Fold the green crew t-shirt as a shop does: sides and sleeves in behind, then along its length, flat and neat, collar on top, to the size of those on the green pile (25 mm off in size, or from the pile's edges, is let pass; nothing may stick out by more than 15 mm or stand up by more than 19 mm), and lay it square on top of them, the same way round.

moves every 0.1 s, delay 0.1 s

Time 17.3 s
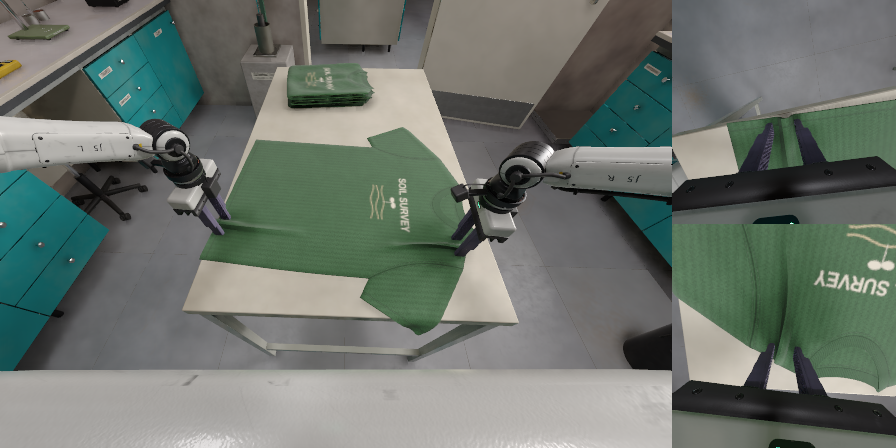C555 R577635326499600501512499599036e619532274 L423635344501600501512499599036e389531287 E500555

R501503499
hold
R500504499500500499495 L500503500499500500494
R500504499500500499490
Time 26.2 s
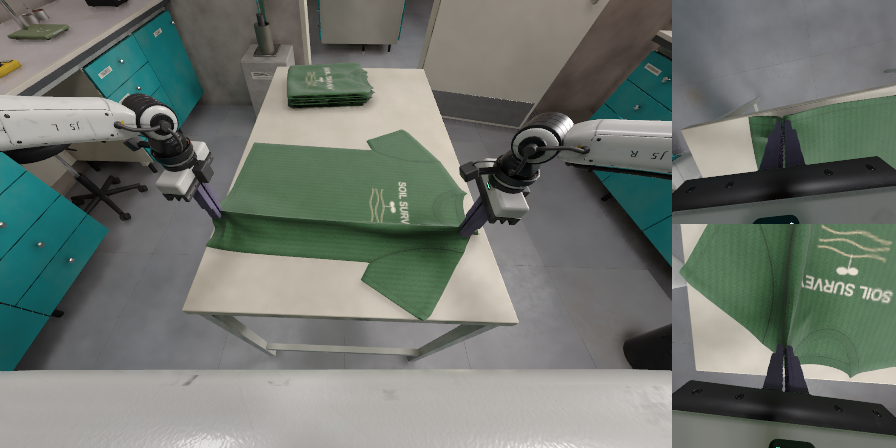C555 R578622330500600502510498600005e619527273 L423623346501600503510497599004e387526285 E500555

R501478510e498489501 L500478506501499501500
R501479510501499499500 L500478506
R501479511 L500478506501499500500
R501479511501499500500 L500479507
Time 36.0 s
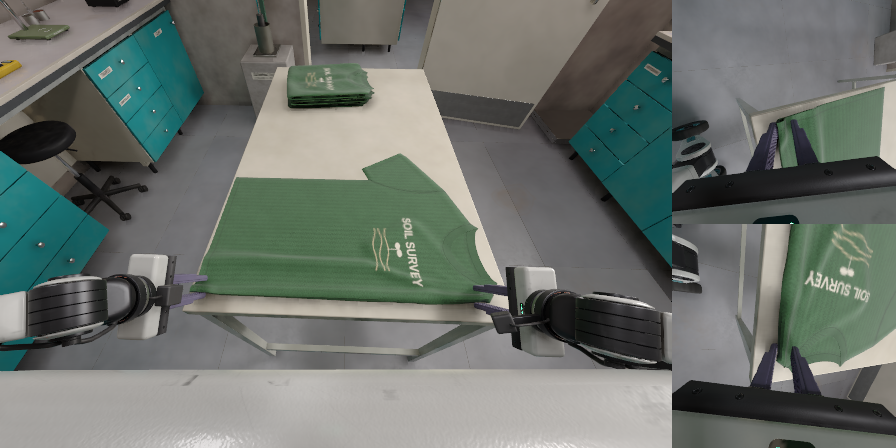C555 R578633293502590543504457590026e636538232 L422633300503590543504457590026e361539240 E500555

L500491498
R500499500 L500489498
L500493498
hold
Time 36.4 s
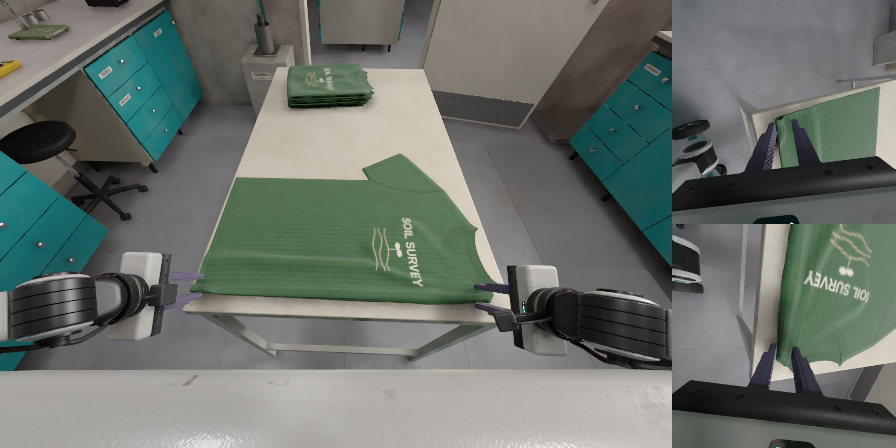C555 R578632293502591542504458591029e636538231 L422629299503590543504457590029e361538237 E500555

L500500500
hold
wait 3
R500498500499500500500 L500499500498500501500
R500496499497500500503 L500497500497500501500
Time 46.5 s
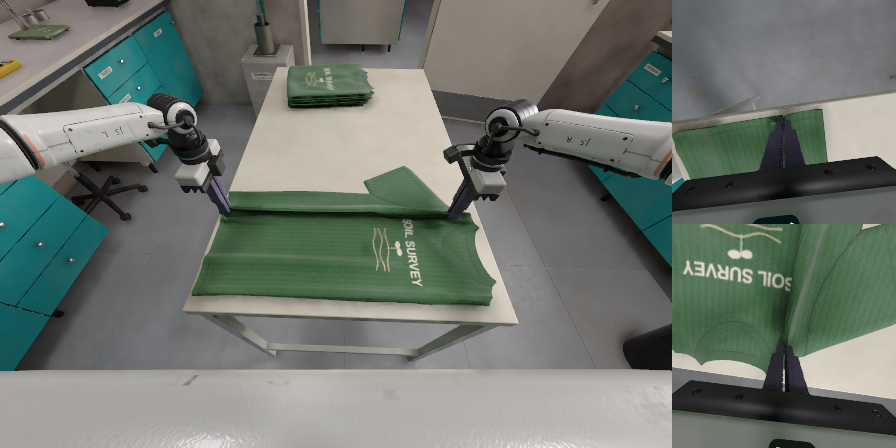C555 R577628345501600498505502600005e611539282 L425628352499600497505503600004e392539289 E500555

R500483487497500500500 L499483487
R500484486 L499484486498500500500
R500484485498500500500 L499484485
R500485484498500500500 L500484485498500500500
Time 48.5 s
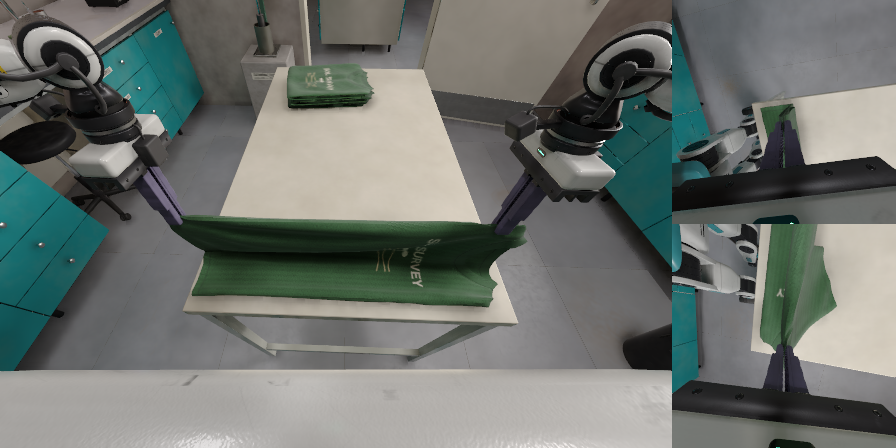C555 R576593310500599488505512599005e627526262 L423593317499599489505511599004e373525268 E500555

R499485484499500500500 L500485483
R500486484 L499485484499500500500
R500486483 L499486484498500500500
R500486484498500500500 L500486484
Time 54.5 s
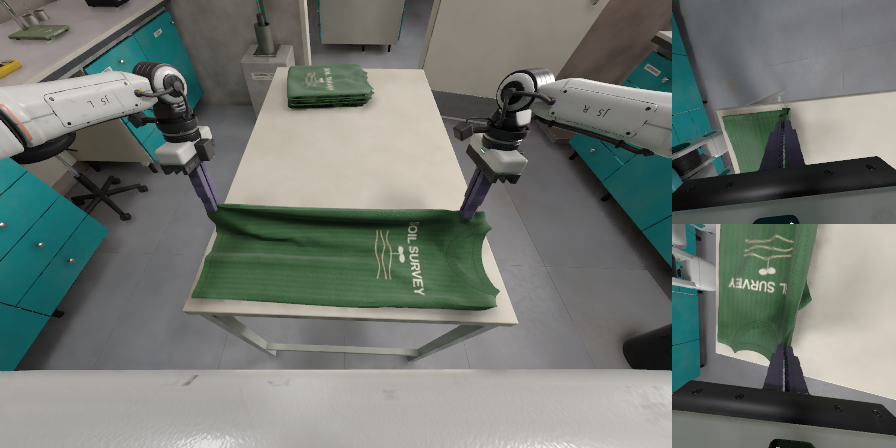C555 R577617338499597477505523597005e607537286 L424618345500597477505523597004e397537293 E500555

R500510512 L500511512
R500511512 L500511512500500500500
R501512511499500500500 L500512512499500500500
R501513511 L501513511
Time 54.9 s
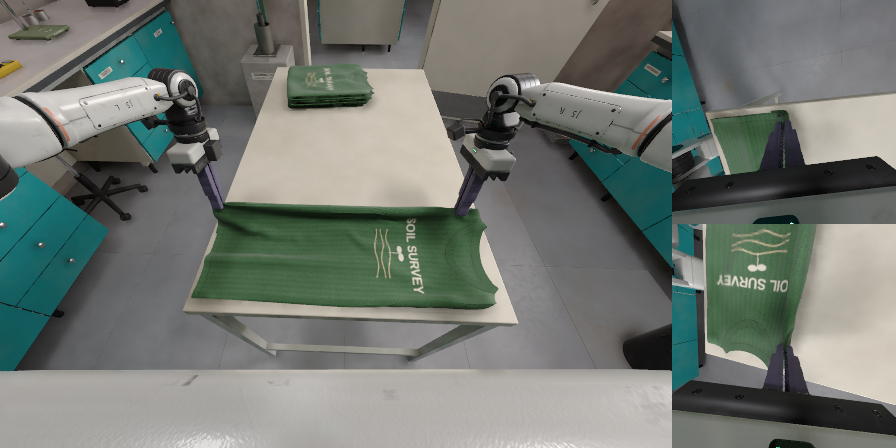C555 R577622343499597476505524597005e600540290 L424623350500597476505524597004e405541297 E500555

R500513511 L501514511
R500514510500500499500 L500513511
R501514509 L500513510500500500500
R501513508499500500500 L500513508
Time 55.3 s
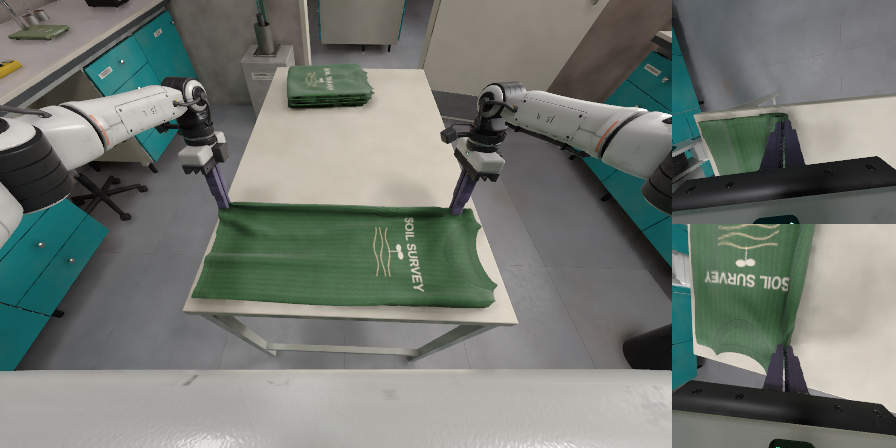C555 R577628348499597475505525597005e593545294 L425629355500597475504525597004e416546300 E500555

R500511507 L501511506499501501500
R500508504 L500509505
R501506503 L500506503
L500503502
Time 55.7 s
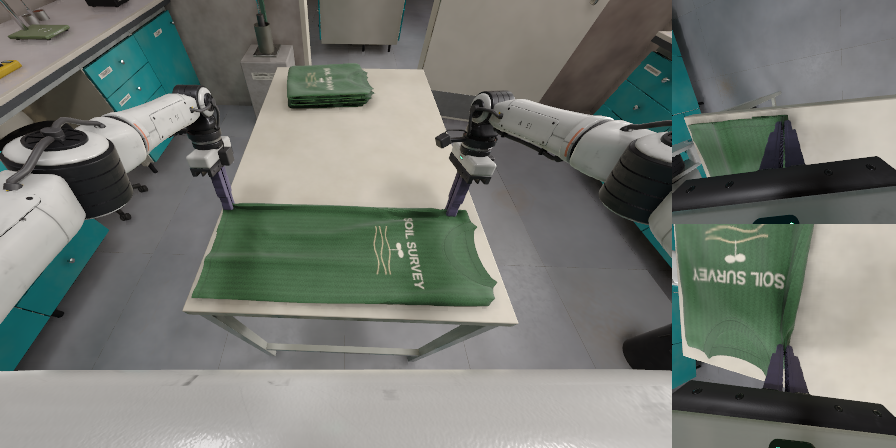C555 R578633350499597474505526597005e588547296 L425633357499596474505526596004e428550302 E500555

hold
hold
R500500500
hold
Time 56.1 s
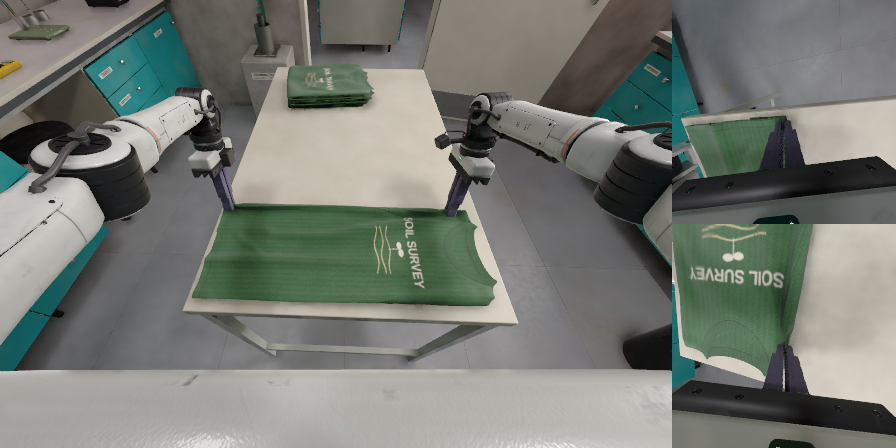C555 R578633350499597474505526597005e588548296 L425634357499597474505526596004e429551302 E500555

hold
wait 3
R500500500500500500522 L499500500500500500522
hold
hold
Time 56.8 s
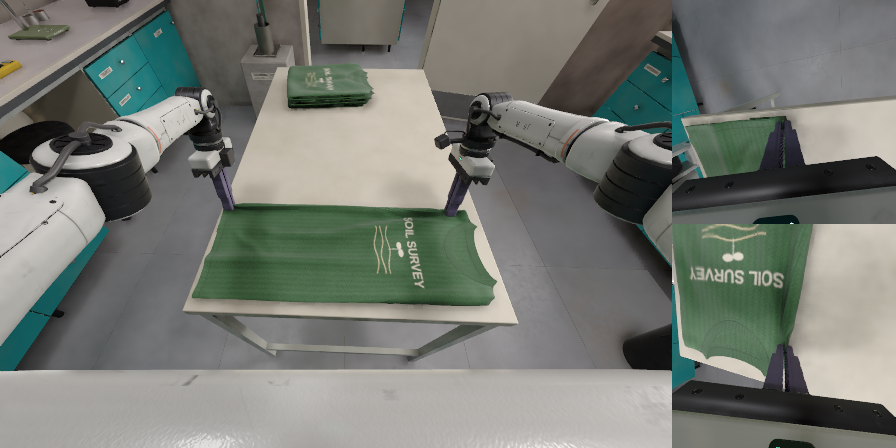C555 R578633350499597475505525597012e588548296 L425634358499597474505526596019e429551302 E500555

hold
hold
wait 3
L500499501
R500495501501500500500 L501496502502500500500e478492499
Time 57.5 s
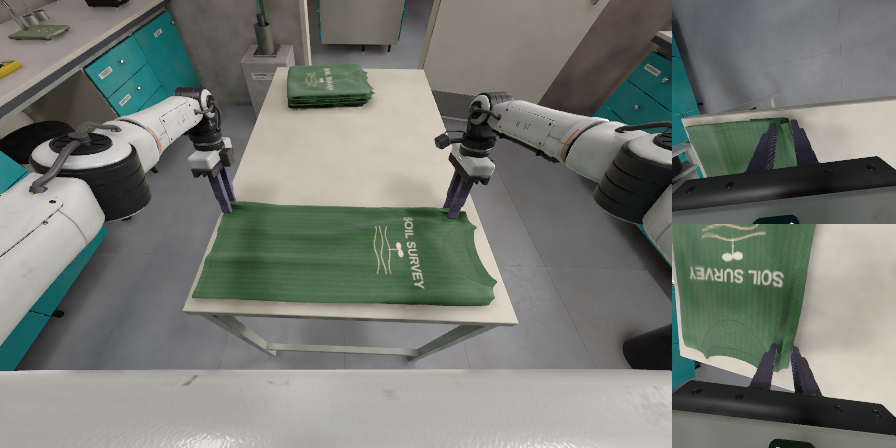C555 R578633350499597474505526597027e588548296 L425634358499597474505526596026e429551302 E500555

R499490502503500500505 L502491502503499500505
R498485502505500499500 L501485501505499499500
R498482503506500500508 L502482502506500499508
R498481503506500500500 L502480503506500499500
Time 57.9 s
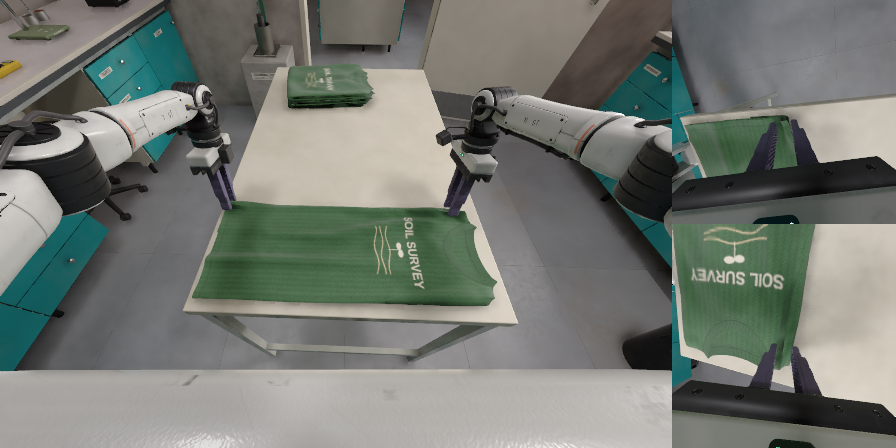C555 R577629351500598480505520598027e595543293 L426629358499598480505520598026e413544300 E500555

R498481503506500500503e516484493 L502481503506500499510
R498484503505500500500 L501484502505500499500
R499488502503500500500 L501488501504500500500
R499494501502500500500 L501493501
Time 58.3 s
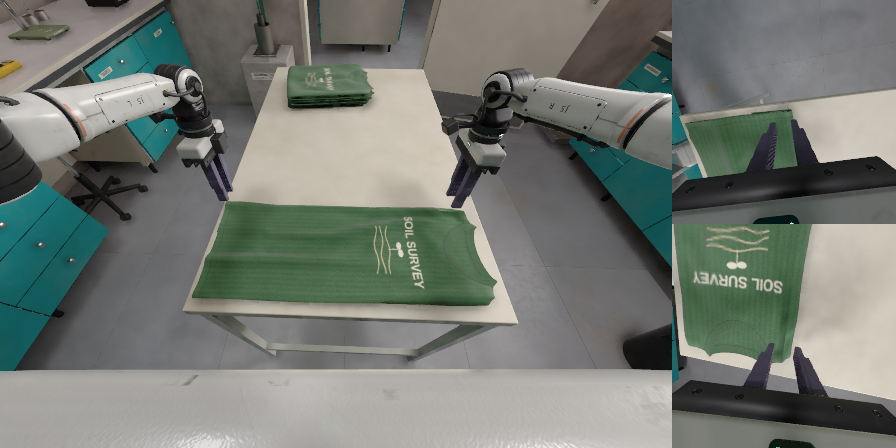C555 R576621353500599488505512599036e600537291 L426621360500599489505511599036e405538297 E500555

hold
hold
hold
hold
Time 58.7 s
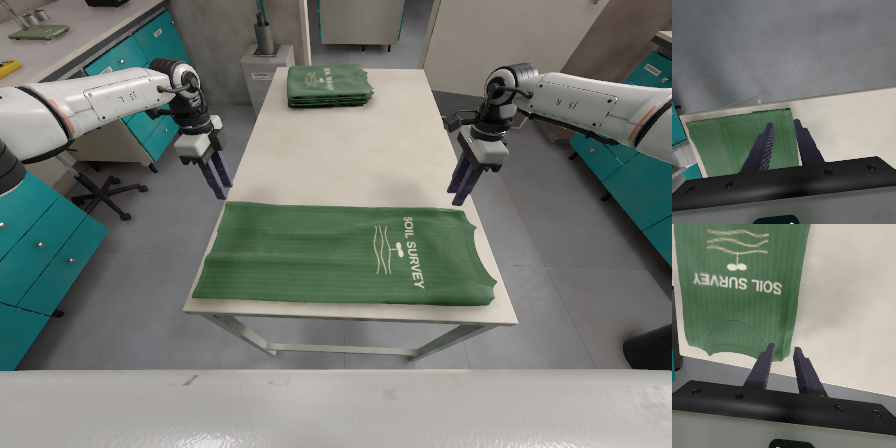C555 R576620353500599489505510599036e601537290 L426620360499599489505511599036e404538297 E500555

hold
R498500497500502500500 L503500500500501499500
R495500494500503500503 L506500500500503499500
R491499490500505500500 L509500500501505500500
R488499486500508500504 L512499499501507500504
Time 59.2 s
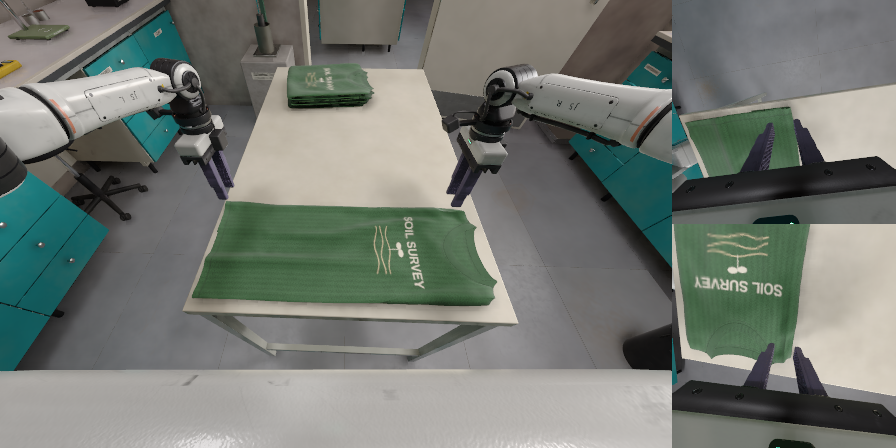C555 R574620351500599490508510599036e602537289 L428620360500599490508510599036e405538297 E500555

R485499482500510500500 L516498499501510500500
R481499479500511499503 L519499499501512499506
R478499477501512499500 L522499498500513499500
R477499476501514500500 L523499498500513499503
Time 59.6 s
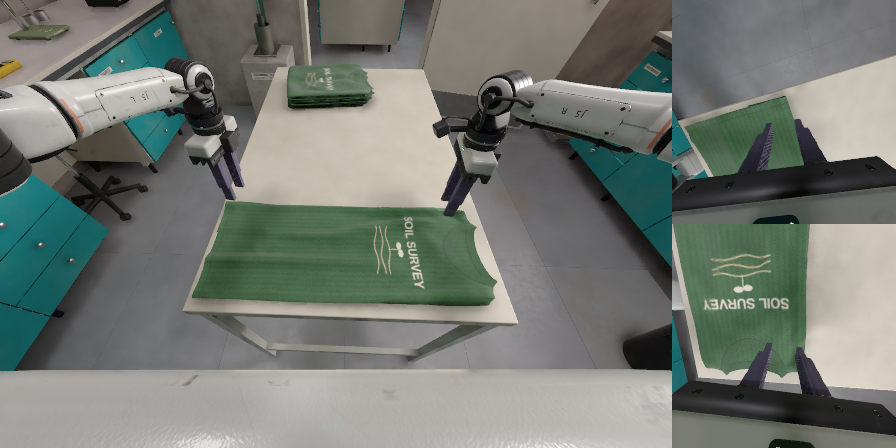C555 R567619343499600490524509597043e606535286 L436620359499600491524509597042e407537298 E500555

R477499475500514500500 L524499498501514499500
R476500476500514500505 L524499498501514499500
R476500477500514499500 L523499498501514500500
R476500477500514499500 L524499498501514500504
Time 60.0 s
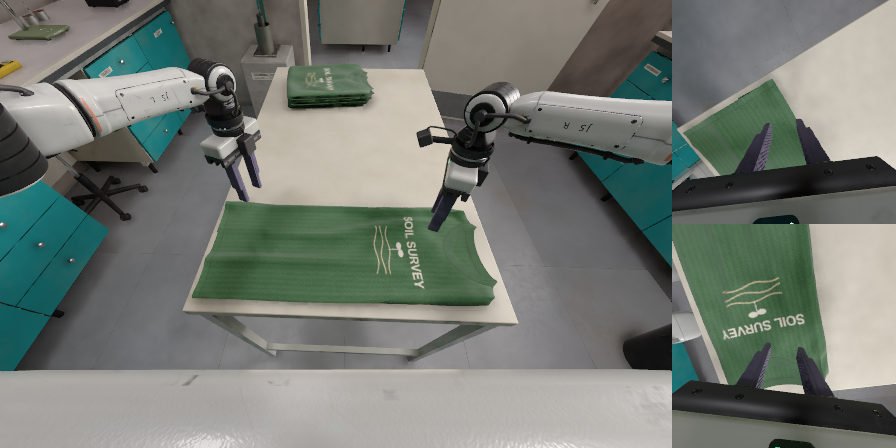C555 R556619332498600492544508589048e608535285 L446619358498600492544508590045e411537300 E500555

R476499478500515500500e498496502 L524500498501514499500
R477499479500515500505 L524500498500514499503
R476500481500514500500 L523500498500514499500
R476501481500514499500 L524500498501514499500
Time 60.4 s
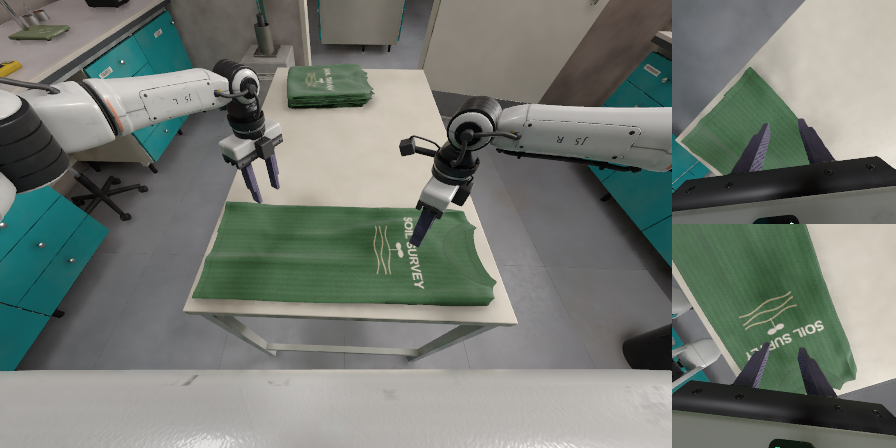C555 R545619323498600494563506577053e607534286 L457619357498600494563506578052e417538301 E500555

R476500482501514499500 L524500498501514499500
R477499482501514499504 L524500498501514499504
R477500483500514500500 L524500498501514499500
R476501484500514500500 L524501498501514499500
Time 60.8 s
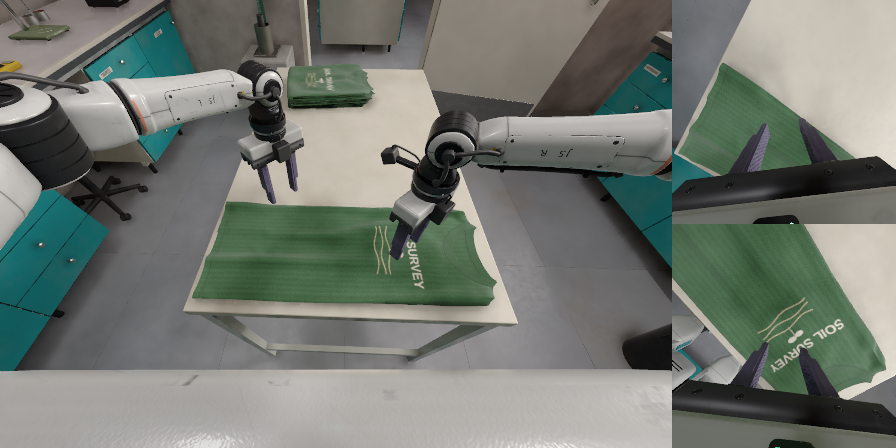C555 R535619314498600495578504562057e602534289 L468619356498600496578504562056e422538303 E500555

R476502485501514500500 L524502499501514499500
R476502485501514499503 L524503499501514499504
R477503485500514499500e483501510 L524503498501514499500
R477504486500514500500e481500510 L524504498501514499500e518500503
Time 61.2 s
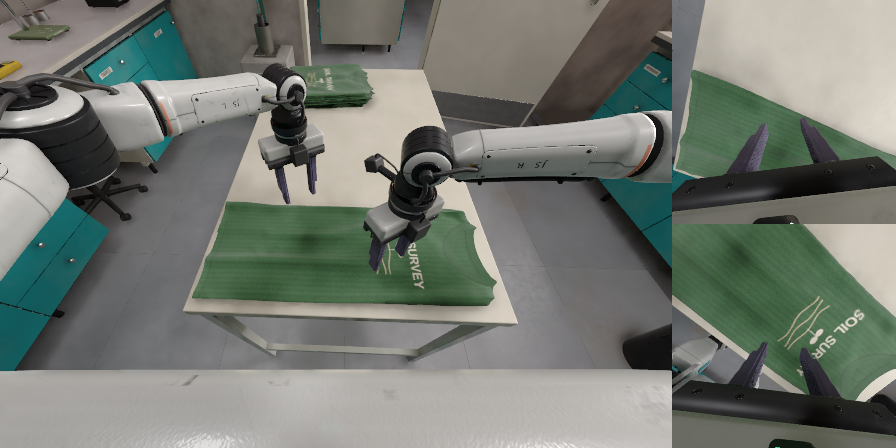C555 R524620308498600497590503544060e595535294 L479620355498600497590503543060e429539304 E500555

R476505487501515500500 L524505498501514499500
R476505487501514499504 L524505498501514499503
R477506487500514499500 L524506498501514499500
R477507488500514500500 L523507499501514500500
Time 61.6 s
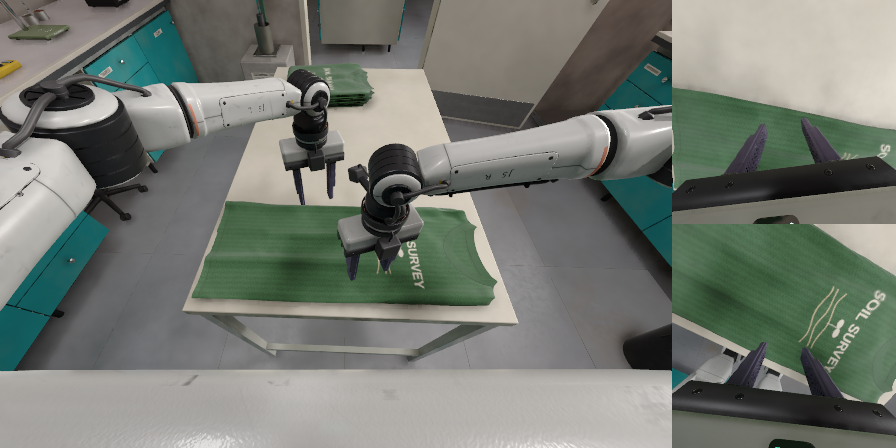C555 R513622302499600498597501523064e585536298 L489622354499600499597501523063e438540304 E500555

R479507490501513500500 L522507498501513500500
R481506492501512500500 L521506498501511499500
R483505493501510500500 L517505499501509499500
R486504495501508500503 L514504499500508499503
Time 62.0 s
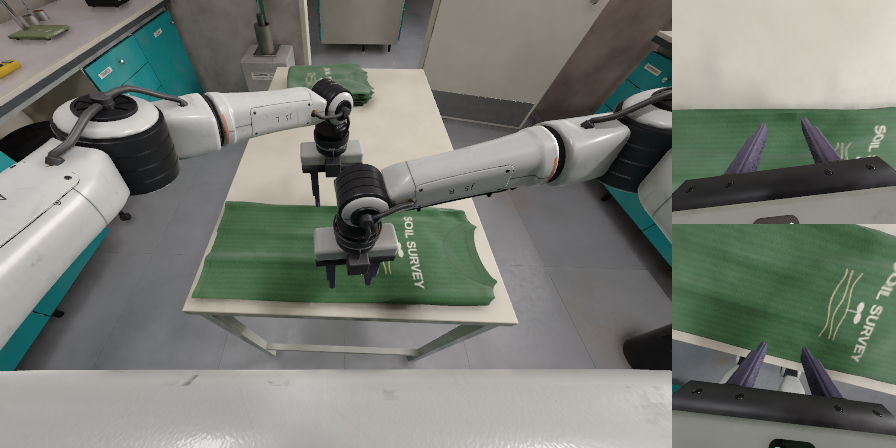C555 R505624298499600499600501505064e578539300 L498624353500600500600500506063e444541304 E500555

R490503496500506500500 L510503500500506500500
R494502497500504500500 L507502500500504500500
R497501499
hold
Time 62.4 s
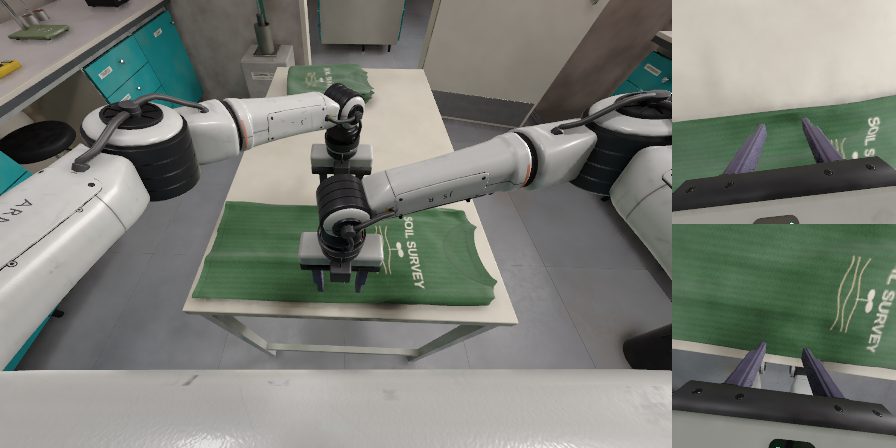C555 R500626296499600500600500495067e573540301 L503626353500600500600500496066e449543303 E500555

L500500500
hold
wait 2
R500503500 L500503500
R500509500 L500507500
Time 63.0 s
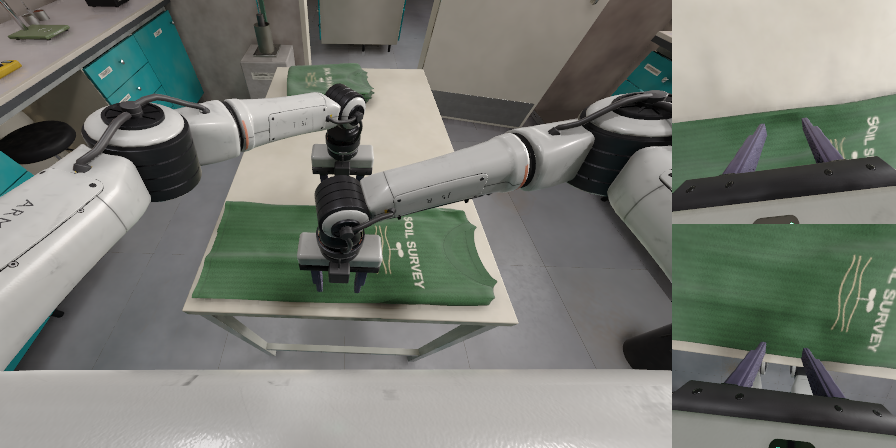C555 R500626296499600500600501495067e573541301 L503626353500600500600500496066e449543303 E500555

R500515500 L500511499
R500518500500500499500 L499511499501501500500
R500518500 L499511500
R500515500 L500510500
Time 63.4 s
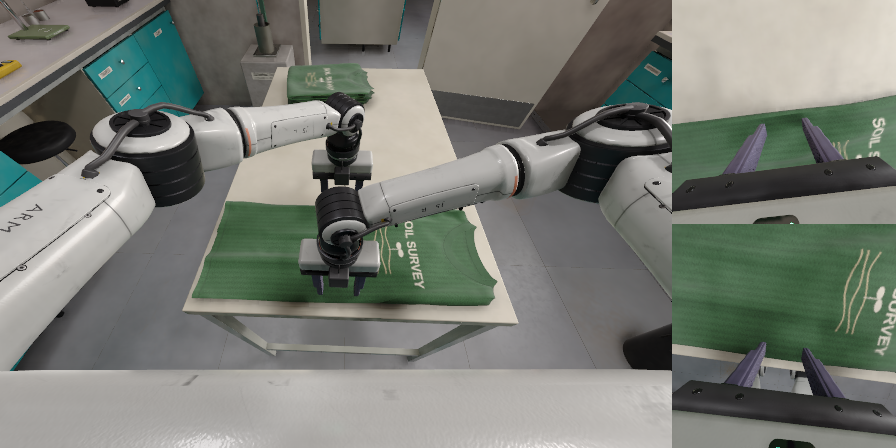C555 R500633296500600500600500495067e572545301 L503631353500600501600500495066e449545303 E500555

R500509500 L500506499
R500502500500500500497 L500503500
R500501500 L500503501
L500504500
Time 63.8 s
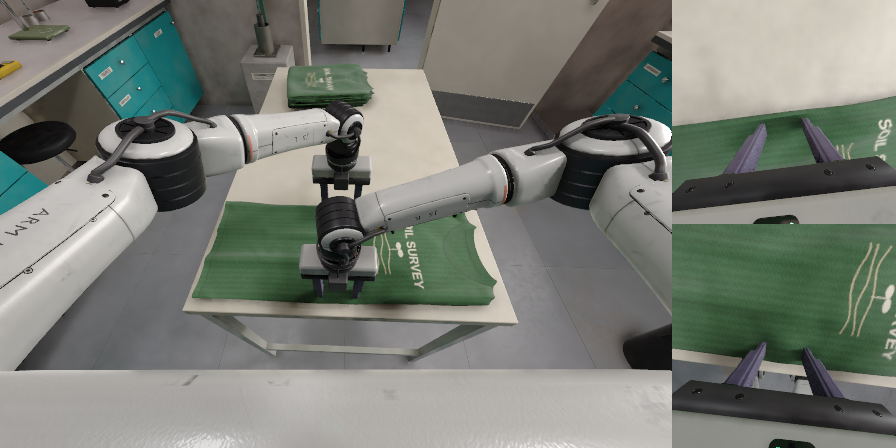C555 R500635296500600500600500495067e572546301 L503633353500600501600500495066e450547302 E500555

R501502500 L500503500
L500503500500500500497
L500503500
hold
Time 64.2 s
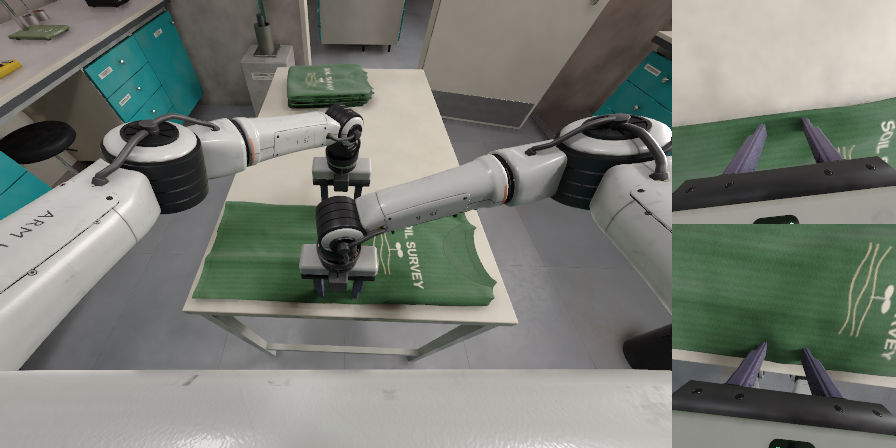C555 R500635296500600500600500495064e572546301 L503635353500600501600500495066e450548302 E500555

R501503500 L500501500
R501503500500500500503 L500502500
L500503501
hold
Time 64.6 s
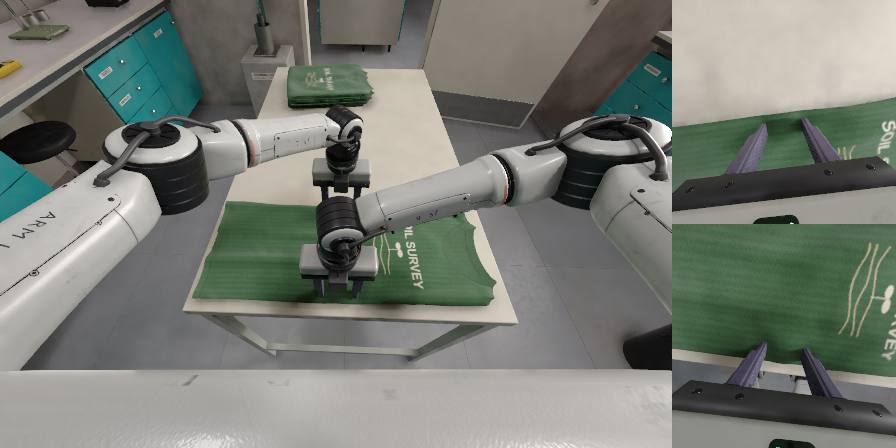C555 R500635297500600500600500495066e572546301 L503635353500600501600500495063e450548302 E500555

R501502500500500500497 L500502500500500500503
hold
hold
R501503500499500499509
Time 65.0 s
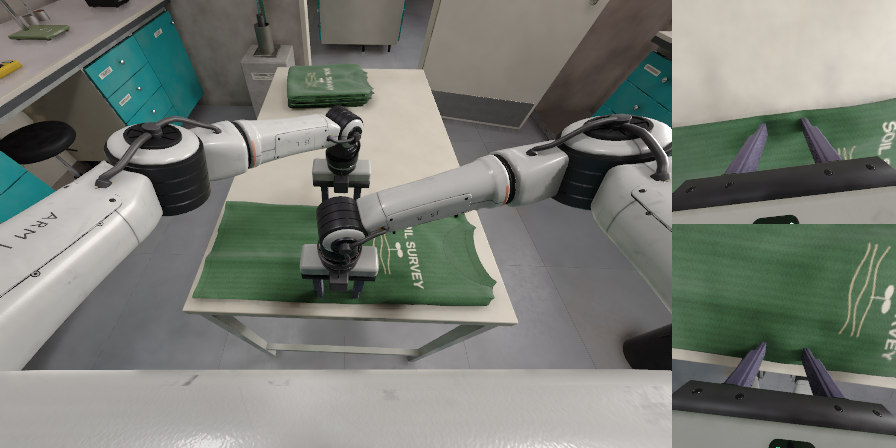C555 R500635297500600500600500495066e572546301 L503635353500600501600500495063e450548302 E500555

hold
R501502500500500500500 L500502500500500500497
hold
hold
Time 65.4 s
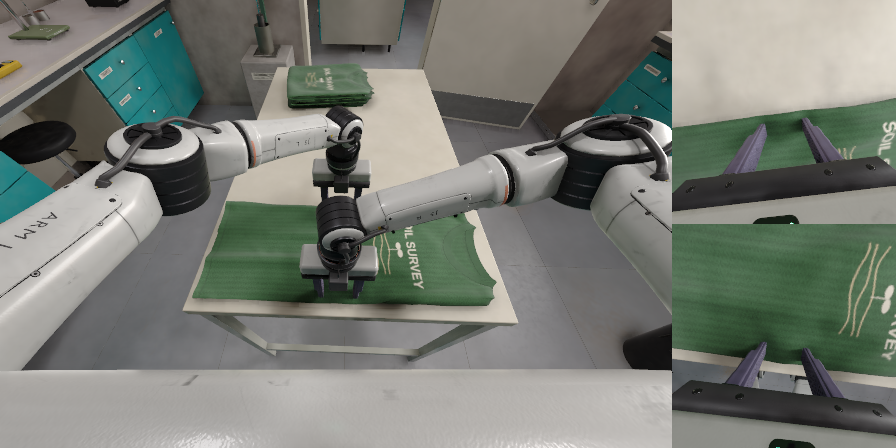C555 R500635297500600500600500495066e572546301 L503635353500600501600500495066e450548302 E500555

R500503500500500499495 L500502500499500500504
L500503500
R501502500500500500490 L500503500499500500497
R501502500500500500490 L500504500
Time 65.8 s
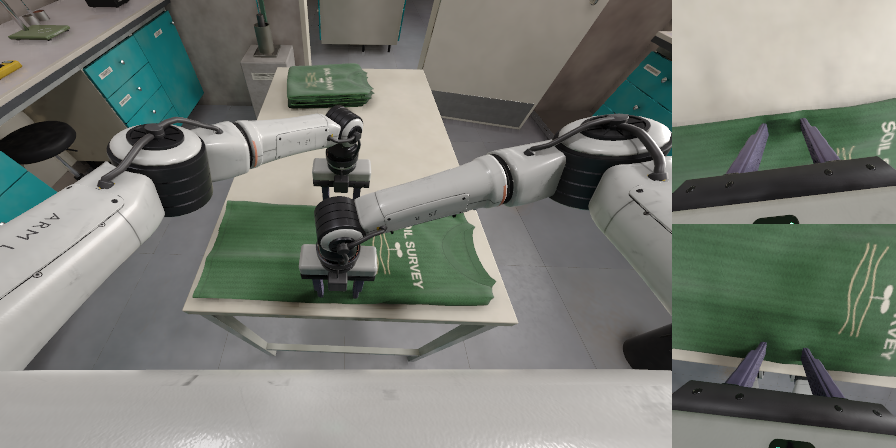C555 R500635297500600500600500495059e572546301 L503635353500600500600500495057e451548302 E500555

hold
R501503500
R501503500499500500497 L500503499500500500495
hold
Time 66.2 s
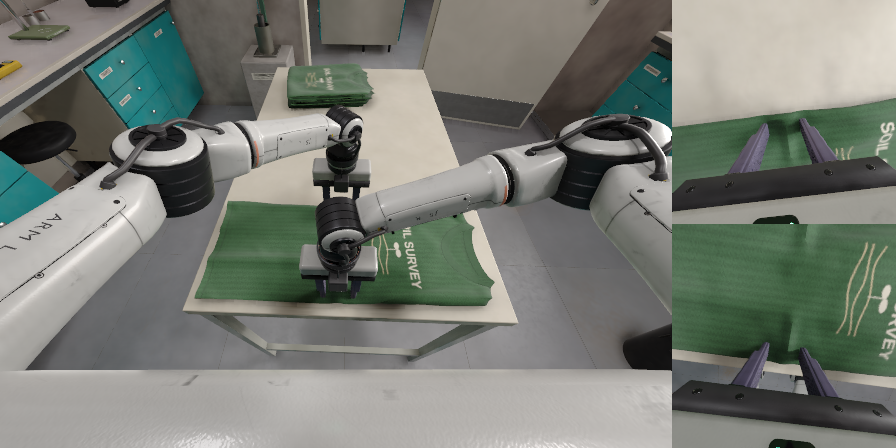C555 R500635297500600500600500495056e572546301 L503635353500600500600500495052e451548302 E500555

L500504500
hold
R501502500
hold
R500502500500500500496 L500503499499500500496
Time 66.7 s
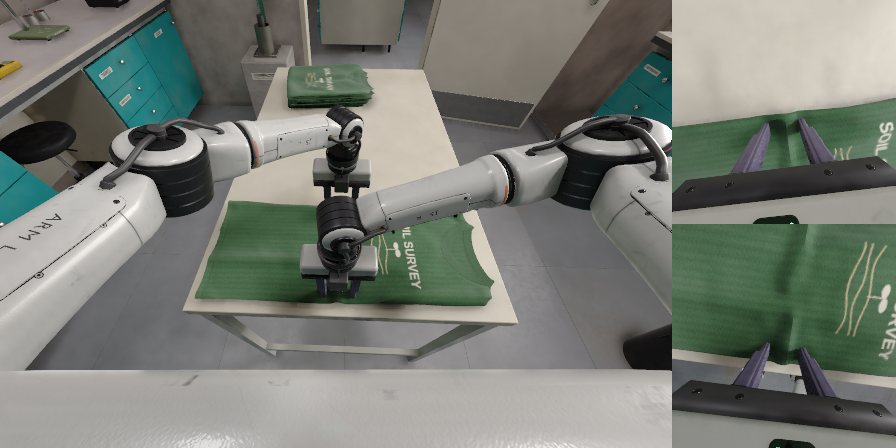C555 R500635297500600500600500495053e572546301 L503635353500600500600500495053e451548302 E500555

hold
hold
R501502500 L499504500
R501502500500500500496 L499504500500500500496
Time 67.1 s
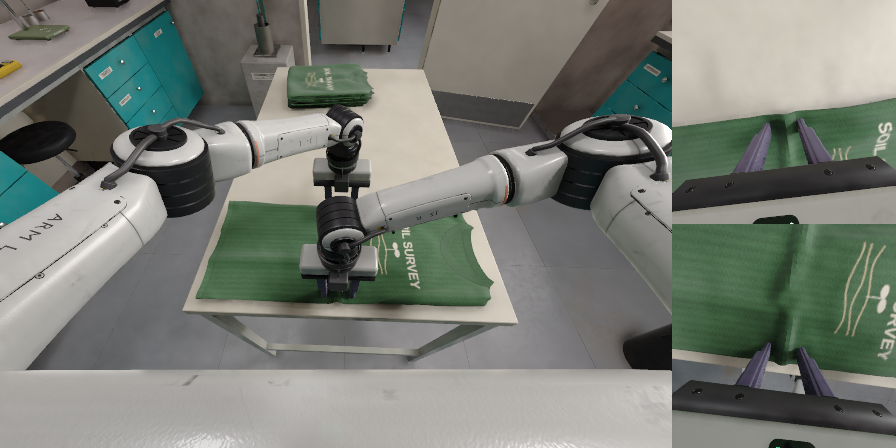C555 R500635296500600500600500495049e572546301 L503635353500600500600500495049e452548302 E500555

hold
hold
hold
R501502500500500499495 L500504500500500500496
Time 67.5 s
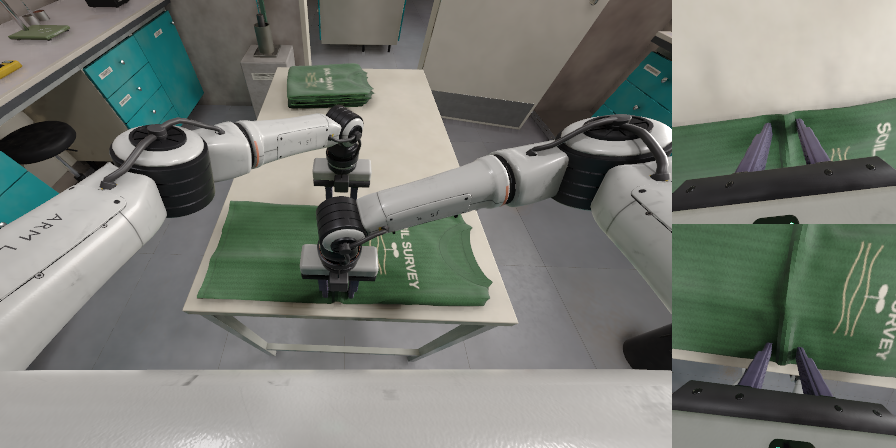C555 R500635296500600500600500495045e572546301 L503635353500600500600500495045e451548302 E500555

hold
hold
hold
R500502500499501500497 L499504499499500500495
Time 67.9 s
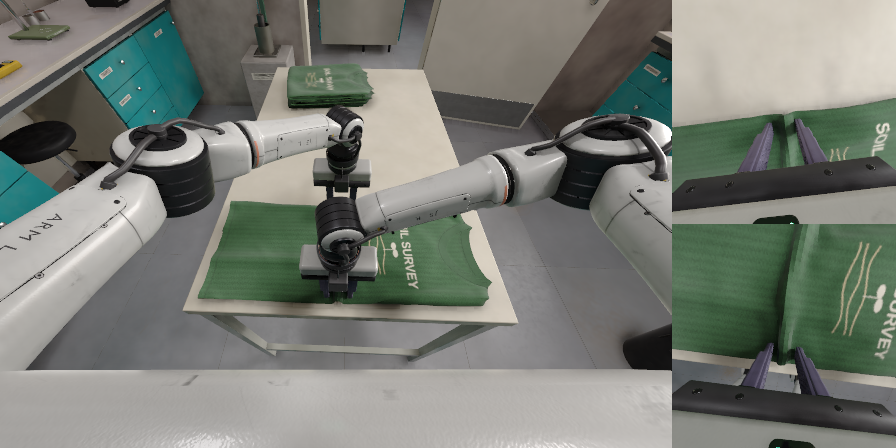C555 R500635296500600500600500495041e572546301 L503635353500600500600500495041e452548302 E500555

R500503500
R501503500500500500500
hold
R501503500500500500495 L500504500500499500497
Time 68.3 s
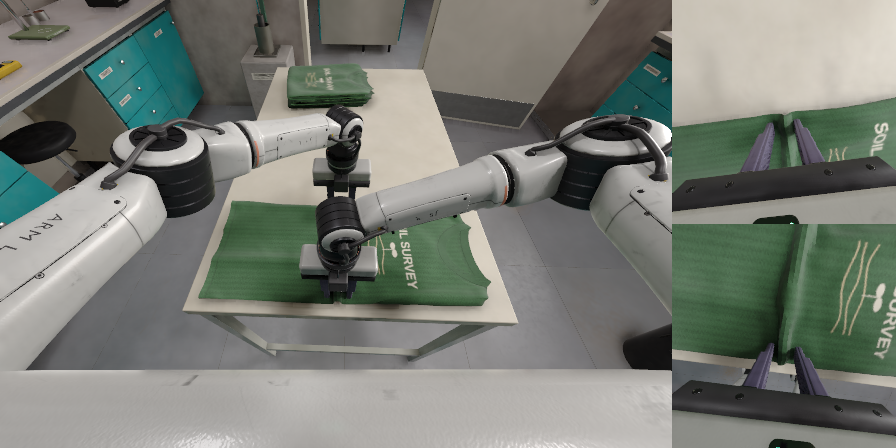C555 R500635296500600500600500495038e572546301 L503635353500600500600500495036e452548302 E500555

hold
hold
hold
R501503500500500500496 L499504500500500500495
hold
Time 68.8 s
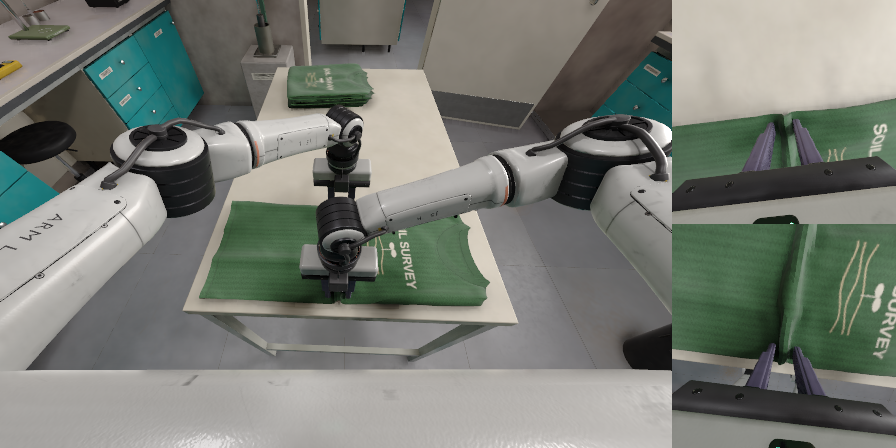C555 R500635296500600500600500495030e572546301 L503635353500600500600500495029e452548302 E500555

hold
R501503500499500499500
R501503500499500499495 L499503500499500500496
hold
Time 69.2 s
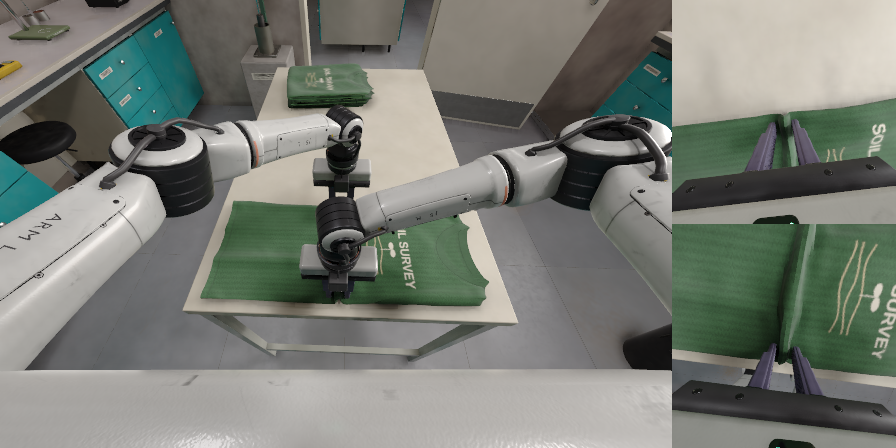C555 R500635296500600500600500495025e572546301 L503635353500600500600500495025e451548302 E500555

L500504499
hold
R501503500500500500496 L499504500500500500495
hold
hold
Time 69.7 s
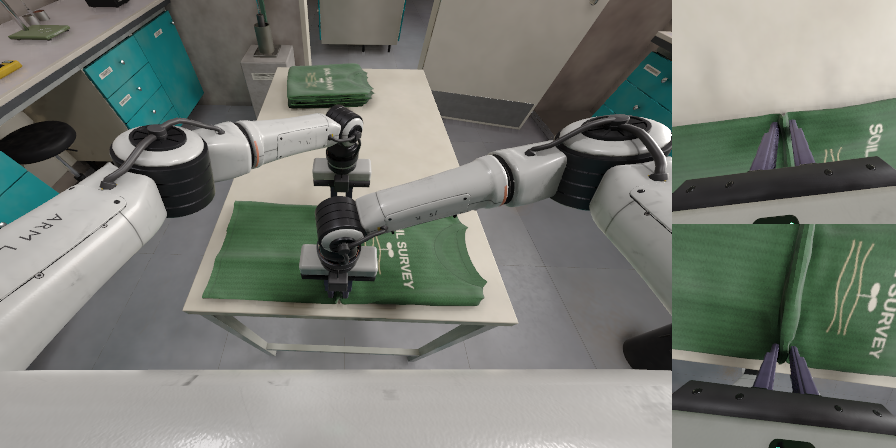C555 R500635296500600500600500495022e572546301 L503635353501600500600499495021e451548302 E500555

hold
R501503500500500500495 L500504500500500501496
hold
hold
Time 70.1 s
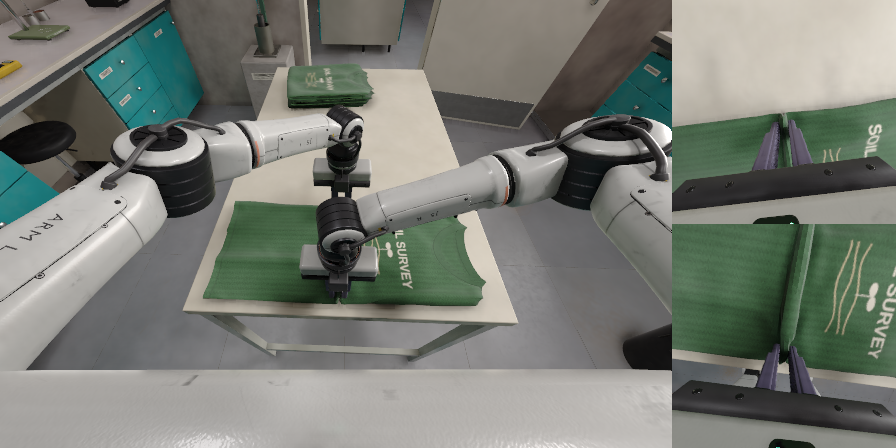C555 R500635297500600501600500495017e572546301 L503635353500600500600500495017e452548302 E500555

hold
R501503500499500499496 L499504500499500500496
hold
hold
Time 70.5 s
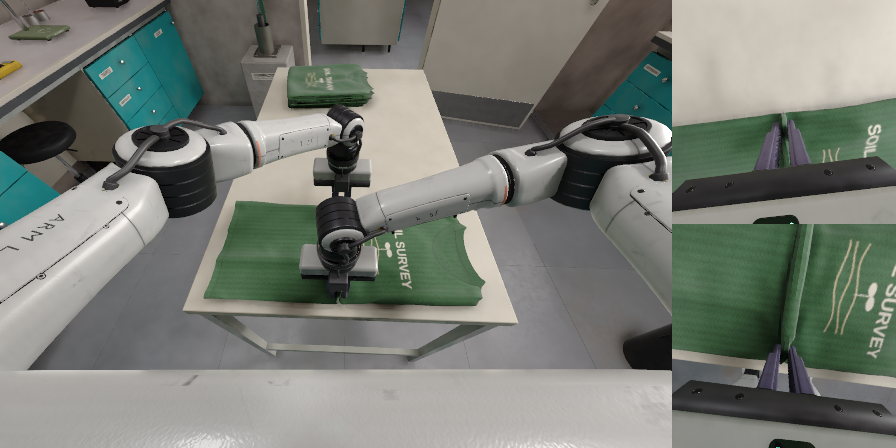C555 R500635296500600500600500495014e572546301 L503635353500600499600500495013e452548302 E500555

hold
R501503500500500500493 L500504500500500500493
R501503500500500500493 L500504500500500500493
hold
L499504499
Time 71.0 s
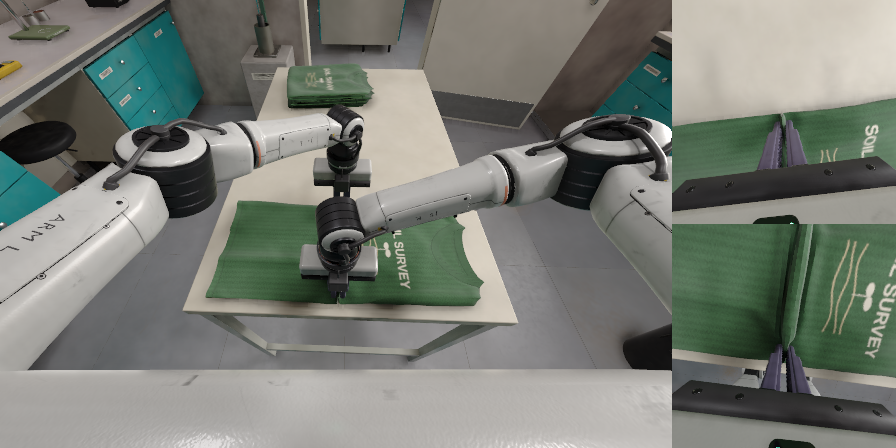C555 R500635297500600500600500496009e572546301 L503635353500600500600500495008e452548302 E500555

hold
R501502500
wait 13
L499505500
hold
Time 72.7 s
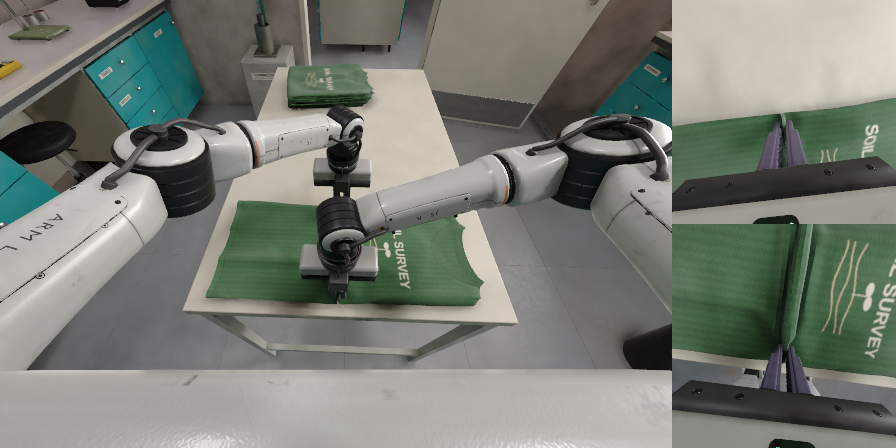C555 R500635296500600500600500496009e572546301 L503635353500600500600500495008e452548302 E500555

L499504499
R500503500
hold
hold
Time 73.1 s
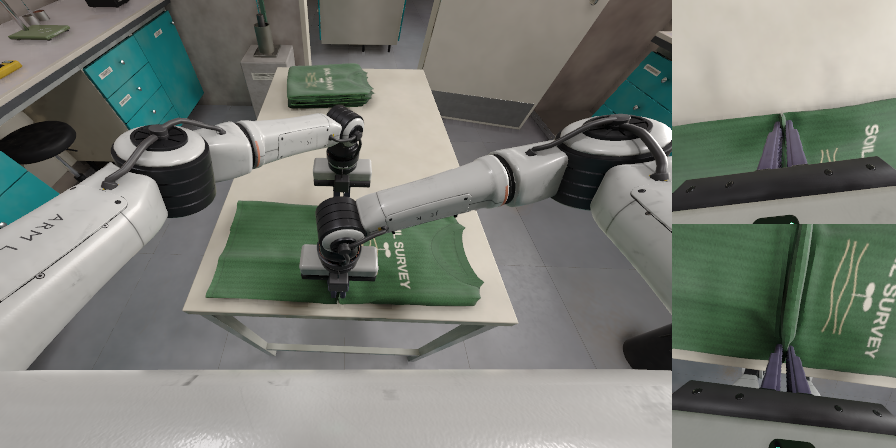C555 R500635296500600500600500495009e572546301 L503635353500600500600500495008e452548302 E500555

R501502500
hold
hold
hold
hold
hold
R500503500
hold
hold
hold
R501502500
hold
hold
R500503500
hold
hold
R501503500
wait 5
R501504500
hold
R501503500
hold
hold
L499504500
hold
hold
